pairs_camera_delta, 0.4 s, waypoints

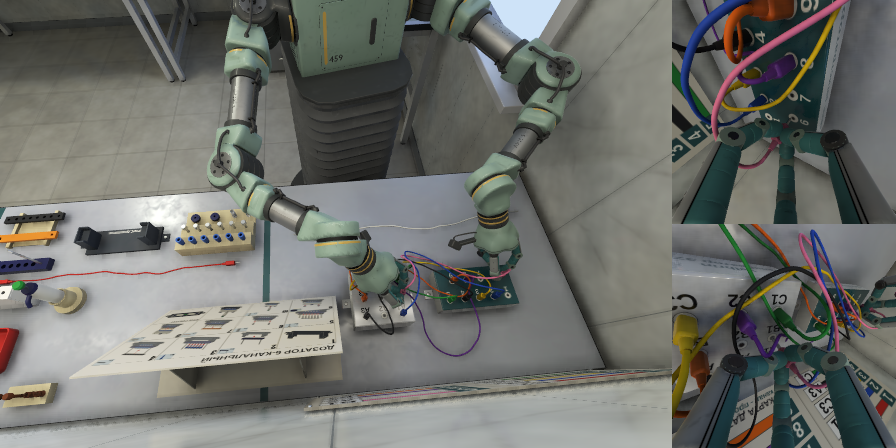R 141 150 667, 59 52 62, 75 -7 -65, 2, tips 0 -4 141, 11 3 144, -11 3 144. L 397 115 724, 35 81 47, -45 -30 84, 1, tips 0 3 140, 12 -3 144, -10 -2 144. Base. Camera 777, 0 -45 -89

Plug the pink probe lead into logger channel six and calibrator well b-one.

R: position x=+0 y=+1 z=+0 grip=+8 thumb thumb_x=+0 thumb_y=+11 thumb_z=-7 index index_x=-24 index_y=-10 index_z=-17 middle middle_x=+24 middle_y=-11 middle_z=-17 | L: position x=-1 y=-4 z=-1 rotation rx=+0.1 ry=+0.0 rz=+0.0 grip=+8 thumb thumb_x=+0 thumb_y=-10 thumb_z=-6 index index_x=-24 index_y=+11 index_z=-17 middle middle_x=+25 middle_y=+10 middle_z=-18 | base forward=+0 left=+0 turn_left=+0.0
